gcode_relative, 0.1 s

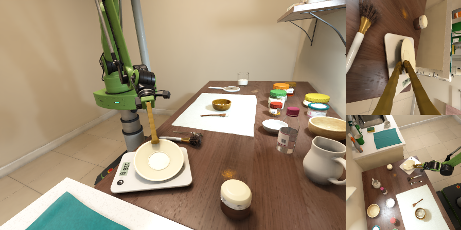R 515 574 67, 61 48 -63, 49 39 78, 1. Camera 900 858 357, -81 -43 -40, -43 90 -10

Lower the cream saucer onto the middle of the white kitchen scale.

G91 G1 X0.0 Y-0.3 Z-4.1 A0.0 B0.3 C0.0 S0.0
